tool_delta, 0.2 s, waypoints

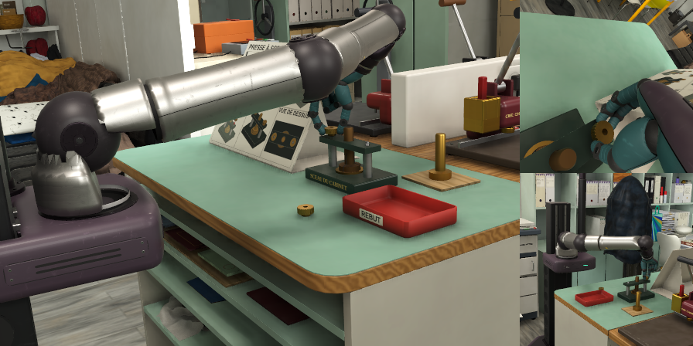R 131 275 1308, 0 100 0, -90 0 43, 21, tips 16 28 124, 23 64 125, 5 64 125, -10 43 56, -22 42 51. Camera 382, -2 27 96, 100 7 0

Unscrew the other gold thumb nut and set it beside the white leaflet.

R499501498500500504485t499519494i499490497m501492497r500500500l500500500
